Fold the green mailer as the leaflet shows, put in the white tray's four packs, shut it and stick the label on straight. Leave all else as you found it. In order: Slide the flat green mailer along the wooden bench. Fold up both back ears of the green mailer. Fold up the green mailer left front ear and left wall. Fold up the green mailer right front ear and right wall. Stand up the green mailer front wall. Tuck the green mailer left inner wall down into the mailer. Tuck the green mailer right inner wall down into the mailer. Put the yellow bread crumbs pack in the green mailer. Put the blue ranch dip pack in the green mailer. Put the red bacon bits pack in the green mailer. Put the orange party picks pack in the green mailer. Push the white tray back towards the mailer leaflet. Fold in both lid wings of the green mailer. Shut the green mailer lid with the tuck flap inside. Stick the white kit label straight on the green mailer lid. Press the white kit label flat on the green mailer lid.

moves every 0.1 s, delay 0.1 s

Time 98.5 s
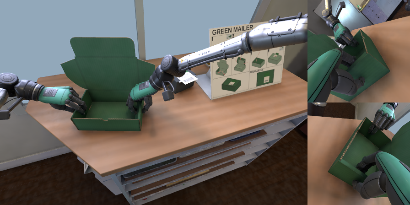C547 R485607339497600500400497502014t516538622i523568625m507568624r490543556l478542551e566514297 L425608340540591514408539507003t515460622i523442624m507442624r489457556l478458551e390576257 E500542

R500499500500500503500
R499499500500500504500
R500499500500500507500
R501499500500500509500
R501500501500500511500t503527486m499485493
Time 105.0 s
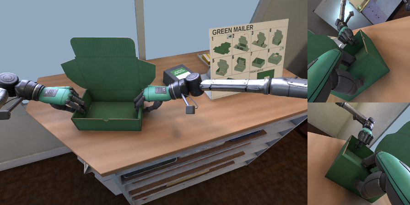C547 R486607339452588501412452501004t514542621i521561625m505560625r489543556l478541551e588542292 L425608340540591514408539507003t515459622i523441624m507441624r489457556l478458551e390576257 E500542

hold
R500503502499500498500 L500508500494500503500
R499508501499500493500 L501509501491500507500
R497511501499500489500 L502511501489500509500
R496514501498499486500t504524489m500482490 L503514502488500509500
R496515501498499489500t505527486i499482493m500483491 L502515503490500506500t505471484i498516493m499515492
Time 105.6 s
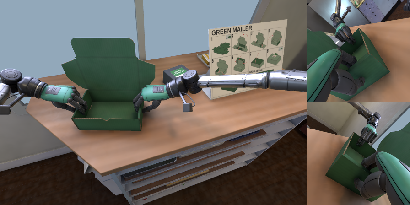C547 R485607341463593502407463501003t515543621i521561625m505560625r490542555l478542551e582534296 L425608341532595507405531504004t514460623i523442624m506442624r489458554l478458551e390574262 E500542

hold
L501515502493500502500
hold
hold
Rt503520490i499486495m500487493r500501501 L502516501t503478490i497512495m498512494r500499501
